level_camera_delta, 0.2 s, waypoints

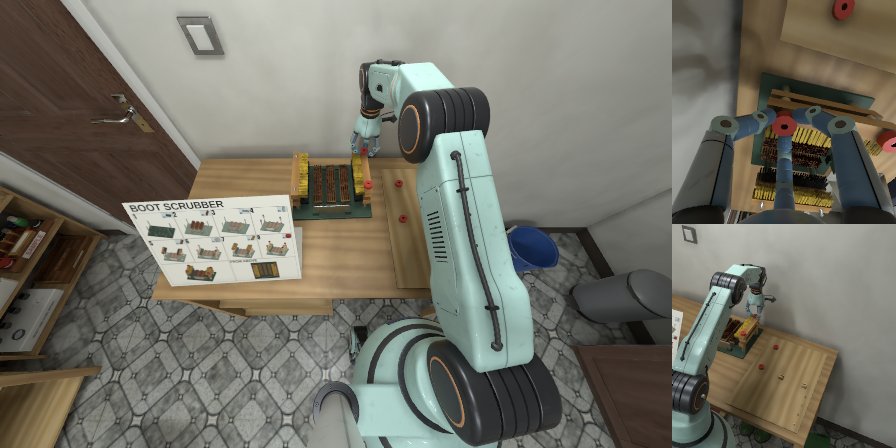R 104 594 622, 0 100 1, -26 1 -97, 25, tips 0 -19 146, 17 10 147, -19 12 146. Base. Head 0 62. Camera 741, 0 88 47, 100 0 0

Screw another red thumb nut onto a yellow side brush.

R500501500500554501485t500505498i492497497m506494498 B500500500
